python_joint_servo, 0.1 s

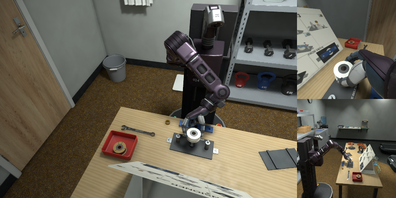R joints 137 -5 -129 100 -90 81 6, 531 18 87, 67 12 -73, 18 -98 0, 45, tips 12 10 104, 20 68 105, 5 66 106, -8 36 47, -18 35 43. Torso joints 462. Base. Camera 1013 40 771, -65 -28 -71, -32 95 -8
arm.servo_j([2.399, -0.091, -2.245, 1.746, -1.563, 1.412, 0.100])
arm.gripper.move(0.045)
arm.move_thumb(0.012, 0.010, 0.104)
arm.move_index(0.020, 0.068, 0.105)
arm.move_middle(0.005, 0.066, 0.106)
arm.move_ring(-0.008, 0.036, 0.047)
arm.move_little(-0.018, 0.035, 0.043)
torso.move(0.462)
base.move(0.000, 0.000, 0.000)

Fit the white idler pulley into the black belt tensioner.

arm.servo_j([2.394, -0.093, -2.245, 1.739, -1.559, 1.414, 0.090])
arm.gripper.move(0.030)
arm.move_thumb(0.014, 0.032, 0.101)
arm.move_index(0.019, 0.058, 0.104)
arm.move_middle(0.005, 0.053, 0.102)
arm.move_ring(-0.008, 0.035, 0.048)
